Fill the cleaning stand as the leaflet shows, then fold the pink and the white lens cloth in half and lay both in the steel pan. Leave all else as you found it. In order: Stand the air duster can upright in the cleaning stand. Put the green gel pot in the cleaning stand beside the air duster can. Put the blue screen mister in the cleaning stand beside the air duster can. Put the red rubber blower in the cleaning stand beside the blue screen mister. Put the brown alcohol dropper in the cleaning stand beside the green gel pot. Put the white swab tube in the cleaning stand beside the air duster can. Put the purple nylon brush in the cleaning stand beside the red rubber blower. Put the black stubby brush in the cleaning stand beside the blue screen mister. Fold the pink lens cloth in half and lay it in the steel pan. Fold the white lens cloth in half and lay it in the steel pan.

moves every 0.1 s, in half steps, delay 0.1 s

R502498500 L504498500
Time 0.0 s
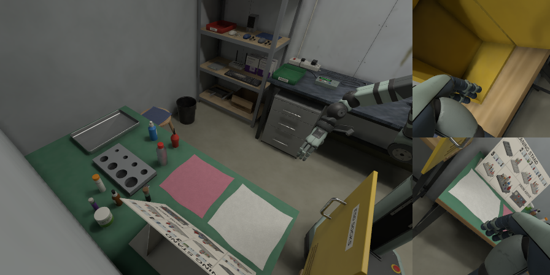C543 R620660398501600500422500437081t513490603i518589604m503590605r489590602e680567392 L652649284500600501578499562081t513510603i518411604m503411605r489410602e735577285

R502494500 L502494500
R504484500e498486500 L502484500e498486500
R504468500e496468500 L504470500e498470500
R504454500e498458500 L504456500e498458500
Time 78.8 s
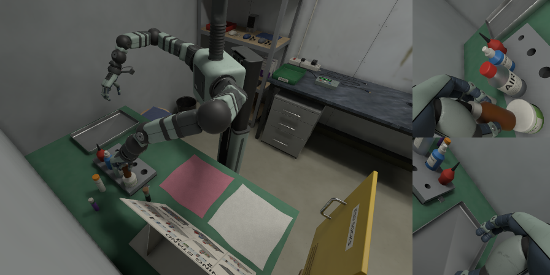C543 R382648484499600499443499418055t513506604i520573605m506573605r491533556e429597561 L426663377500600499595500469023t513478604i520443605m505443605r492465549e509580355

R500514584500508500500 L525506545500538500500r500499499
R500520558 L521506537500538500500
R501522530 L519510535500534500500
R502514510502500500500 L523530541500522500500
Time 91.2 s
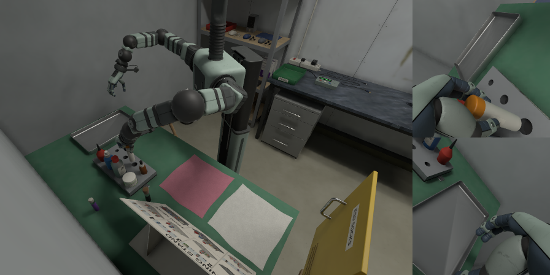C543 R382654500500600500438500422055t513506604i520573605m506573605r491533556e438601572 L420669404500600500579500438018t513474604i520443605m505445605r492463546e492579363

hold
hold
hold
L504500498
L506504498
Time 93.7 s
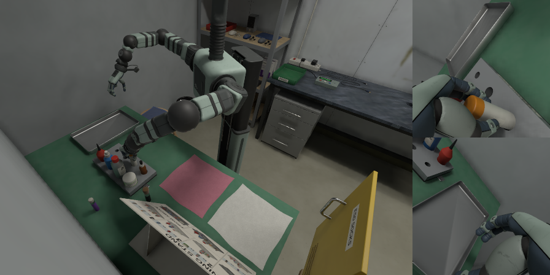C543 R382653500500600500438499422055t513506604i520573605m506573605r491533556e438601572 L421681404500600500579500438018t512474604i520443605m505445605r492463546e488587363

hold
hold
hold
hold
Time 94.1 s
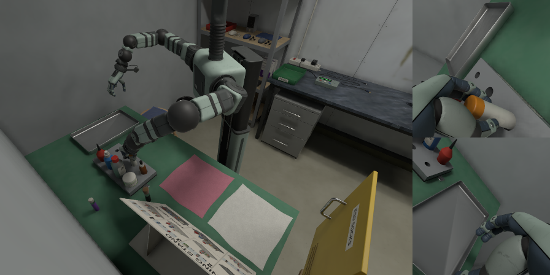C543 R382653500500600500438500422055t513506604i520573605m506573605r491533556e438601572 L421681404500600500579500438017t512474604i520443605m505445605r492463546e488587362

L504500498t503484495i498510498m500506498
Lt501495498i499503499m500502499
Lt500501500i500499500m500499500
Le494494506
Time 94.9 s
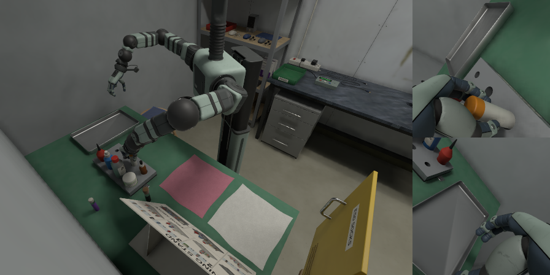C543 R382653500500600500438500422055t513506604i520573605m506573605r491533556e438601572 L421681403500600500579500438021t513476604i520441605m505443605r492463546e488586363

Lm500497500
Lt500504500i500498500r500501503
Lt500503500m500499500r500503505
Lt500505500i500498500m500497500r500502506
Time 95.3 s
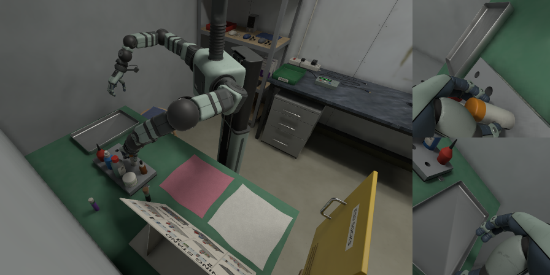C543 R382653500500600500438500422055t513506604i520573605m506573605r491533556e438601572 L421681403500600500579500438030t512480604i520437605m505439605r492464548e488586363

Li500499500r500501505
L502498500r500500504
L502496500
L502480500m501500500
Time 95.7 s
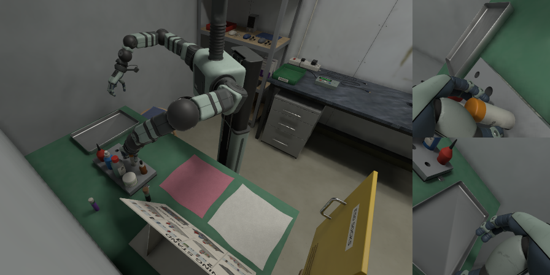C543 R382653500500600500438500422055t513506604i520573605m506573605r491533556e438601572 L421681404500600500579500438036t512484604i520436605m505436605r492466554e488586363

L502460500
L500434494
L496414486t500502500i499498500m500498500
L487410466
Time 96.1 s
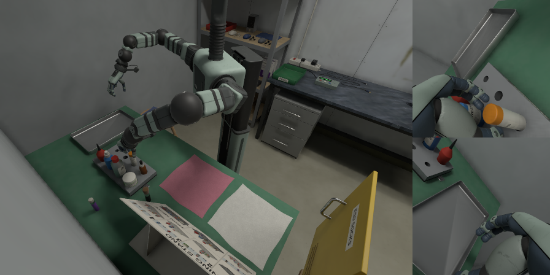C543 R382653500500600500438500422055t513506604i520573605m506573605r491533556e438601572 L420670403500600500579500438036t512485604i520436605m506436605r492466555e490581363

L478418445500498500500
L468438425500490500500
L460460411500484500500e500506496
L459478403500482500500
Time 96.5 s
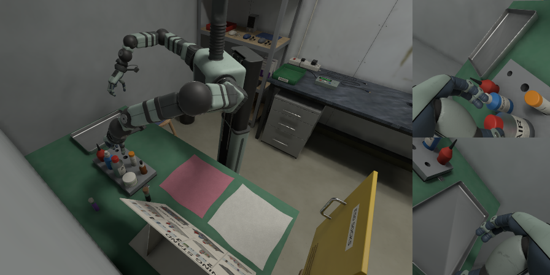C543 R382653500500600500438499422055t513506604i520573605m506573605r491533556e438601572 L414654390500600500582500442040t512486604i519434605m505434605r492466555e496573364

L459492403500484500500
L459500403500486500500
L459506405500484500500
L459518407500484502500
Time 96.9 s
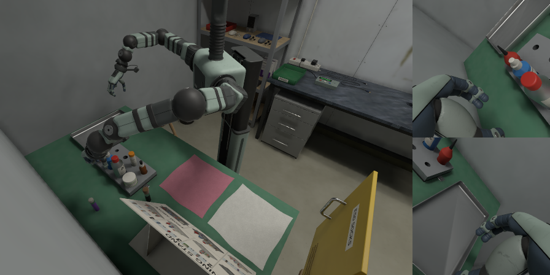C543 R382653500500600500438500422055t513506604i520573605m506573605r491533556e438600572 L404653368500600500588500452040t512486604i519434605m505434605r492466555e492578363

L460532411500486502500
L468554429
L479570451498496502500
L491562476
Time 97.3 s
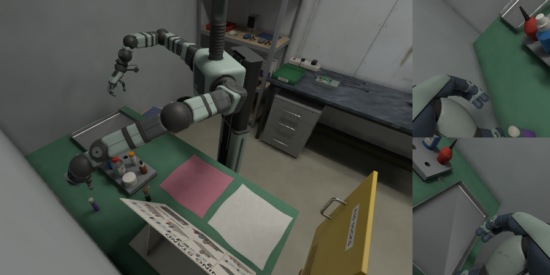C543 R382653500500600500438500422055t513506604i520573605m506573605r491533556e438600573 L396663352500600501591500459040t512486604i519434605m505434605r492466555e482591366

L500544492
L504522500
hold
L502498500500500500500
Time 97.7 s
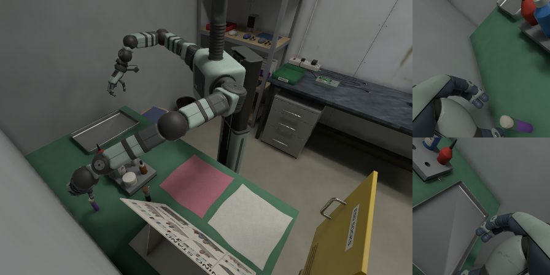C543 R382653500500600500438500422055t513506604i520573605m506573605r491533556e438600573 L395671350500600500592500460040t512486604i519434605m505434605r492466555e479600367

hold
hold
L504510500
L506522500
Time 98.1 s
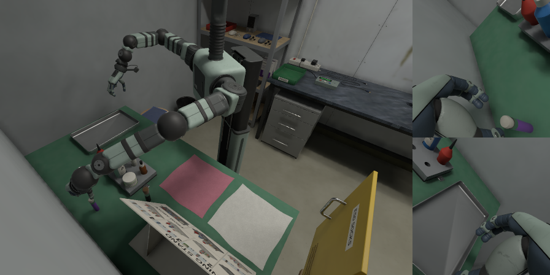C543 R382653500500600500438500422055t513506604i520573605m506573605r491533556e438600573 L395671349500600500592500460040t512486604i519434605m505434605r492466555e479600367

L506538500
L504550500t501498500i500501500m500502500
L504550500t501495500i500505500m500505500
L504546500m500505500
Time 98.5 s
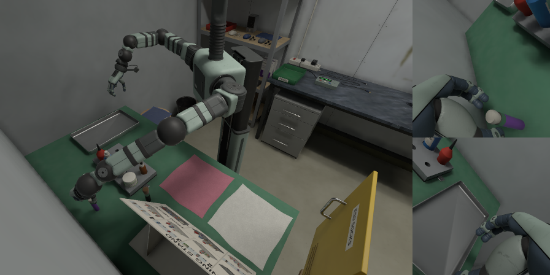C543 R382653500500600500438500422055t513506604i520573605m506573605r491533556e438600573 L395681349500600500592500460038t512486604i519435605m505435605r492466555e477606368

L504536502t500500501i501500500m500501500
L506528502t500494499i500502500m500503499
L504514500t499500500i500501500m500501500
Lt500496500i500502500m500502500
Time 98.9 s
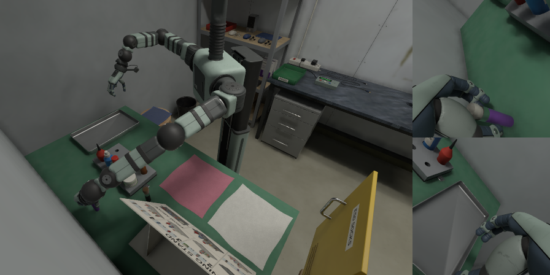C543 R382653500500600500438500422055t513506604i520573605m506573605r491533556e438600573 L395688349500600500592500460029t513481604i520439605m505440605r492466555e476614370

Lt501490498i500505499m500505499r500500498
Lt500500501i500501500m500501500r500500501
Lt500500501i500503500m500502500
Lt500498500i500501500m500502500r500500501
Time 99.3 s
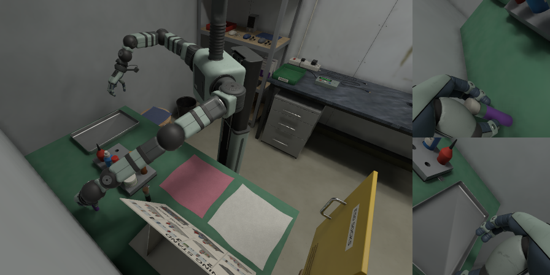C543 R382653500500600500438500422055t513506604i520573605m506573605r491533556e438600573 L395689349500600500592500460022t513477604i520442605m505443605r492466555e476615370

Lt499500500i500500501m500500501
Lt500499500i500502501m500502501
Lt500498500i500504500m500503500
Lt500495499i500503499m500503499
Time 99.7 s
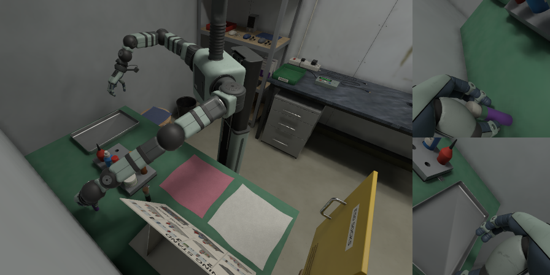C543 R382653500500600500438500422055t513506604i520573605m506573605r491533556e438600573 L395689349500600500592500460020t513477605i520443606m505444606r492466555e476615370

Lt501487497i499506498m500506498r500500498
Lt500499500i500503500m500503500r500501500
Lt500501500i500501500m500501500
Lt501491497i499505498m500504498r500500499
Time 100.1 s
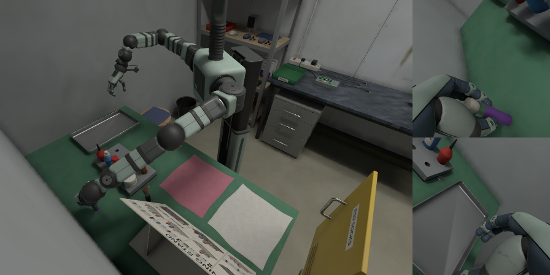C543 R382653500500600500438500422055t513506604i520573605m506573605r491533556e438600573 L395689349500600500592500460013t513472604i520446605m505448605r492466555e476615370

Lt502480492i499509497m499508496r500500497
Lt503478491i499510497m499509496
Lt503479491i498511496m499509496r500500498
L504494502i498513495m500509496r500500498
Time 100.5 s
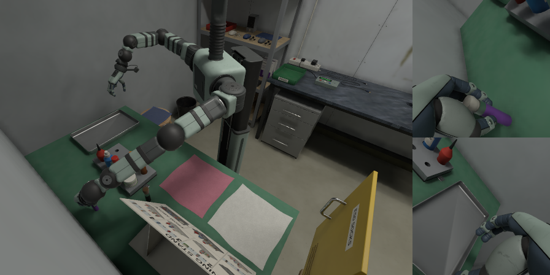C543 R382653500500600500438500422055t513506604i520573605m506573605r491533556e438600573 L395689349500600500592500460008t513469603i520446605m505450604r492467552e476615370

L504480502i497514495r500500498
L504462502t501488496i498511497m500505499r500500498
L504436502r500500498
L506412504r500499498
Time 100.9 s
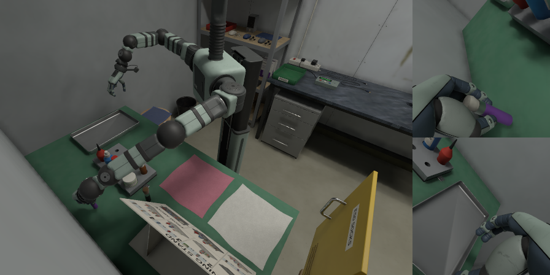C543 R382653500500600500438500422055t513506604i520573605m506573605r491533556e438600573 L395681349500600500592500460008t513470603i520447605m504451604r492466550e477607368

L506400512
L503398524
L501408544
L500420562t502486495m501503498r500499499e514440506
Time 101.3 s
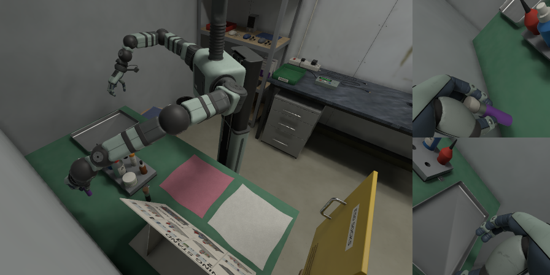C543 R382653500500600500438500422055t513506604i520573605m506573605r491533556e438600573 L395662353499600500592500460008t513470604i520447605m504452604r492466548e481593366

L500440580
L497458594
L497476600t502484494i498511496m500505498r500499499
L497490604t501486495m500504498
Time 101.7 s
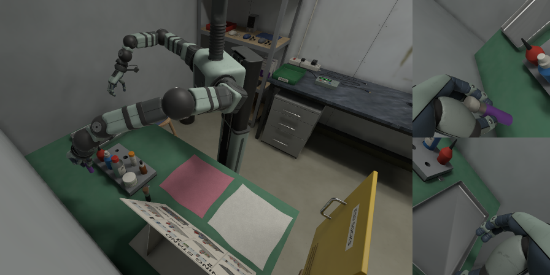C543 R382653500500600500438500422055t513506604i520573605m506573605r491533556e438601573 L394650371500600500592500460008t513470604i520447605m505451604r492465547e484581368

L497498606t501487495
L497498604
L499500604i498510496e477492527
L497502604e473496531
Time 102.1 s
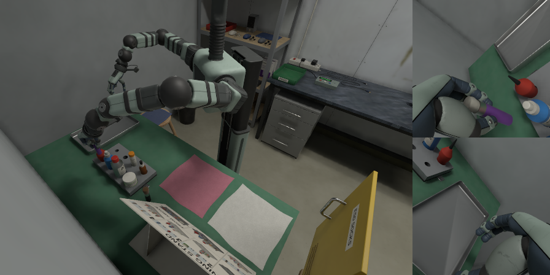C543 R382653500500600500438500422055t513506604i520573605m506573605r491533556e438601572 L394650394500600500592500460008t513470604i520447605m505451604r492464547e482575373

L497512600e467500535
L497526598e463508539
L500546586e459522537
L500564572e457536533
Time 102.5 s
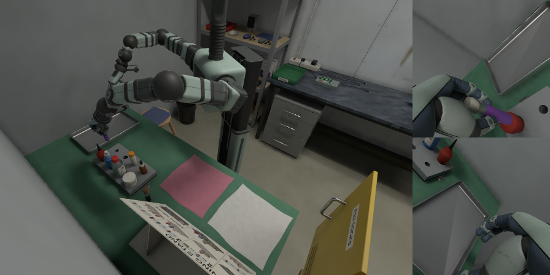C543 R382654500500600500438500422055t513506604i520573605m506573605r491533556e438601572 L393654416500600500592500460008t513470604i520447605m505451604r492464547e476575381

L501578548e461546523
L501582524e468554515
L502568508e480544507
L504546500e486534504
